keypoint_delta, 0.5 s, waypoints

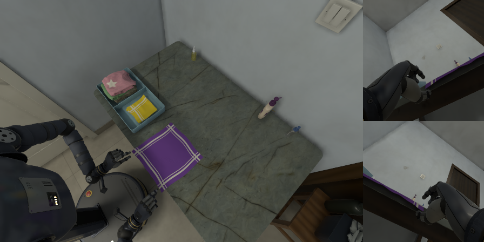R -147 876 36, 63 30 72, 23 -95 20, 22, tips 15 22 124, 15 75 126, 6 43 75, -10 40 66, -21 39 60. L -308 876 224, 81 30 51, -23 95 -20, 22, tips 15 -22 124, 15 -72 125, 6 -44 74, -10 -40 66, -21 -39 60. Base. Camera 876, -2 90 44, 100 2 0

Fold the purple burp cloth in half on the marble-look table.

R534496523498503499499504500t500500500i500499500m500500500r500500500l500500500 L532494525498502500498511499t500500500i500500500m500500500r500500500l500500500
